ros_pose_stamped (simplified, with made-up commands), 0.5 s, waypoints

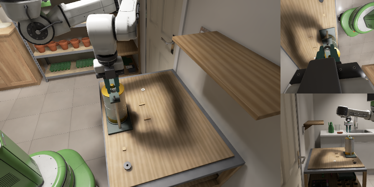R 428 -328 284, 0 0 -100, -87 49 0, 22. Base. Camera 203 -724 658, 50 54 -67, 72 -69 -2
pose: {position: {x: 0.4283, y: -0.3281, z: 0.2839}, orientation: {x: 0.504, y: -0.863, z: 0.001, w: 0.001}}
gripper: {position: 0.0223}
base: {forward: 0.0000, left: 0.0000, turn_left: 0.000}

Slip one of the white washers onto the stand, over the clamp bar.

pose: {position: {x: 0.4271, y: -0.3291, z: 0.2503}, orientation: {x: 0.504, y: -0.864, z: 0.001, w: 0.001}}
gripper: {position: 0.0000}
